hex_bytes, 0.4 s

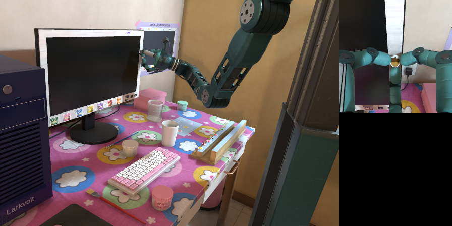R -105 205 1244, -85 0 53, 46 50 74, 17, tips 0 -17 136, 14 8 136, -15 8 136. Base. Camera 548, 4 36 93, 99 -11 0

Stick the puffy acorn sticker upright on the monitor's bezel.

80A7F485280E8187EDFDC800800800800800800800800800800800800
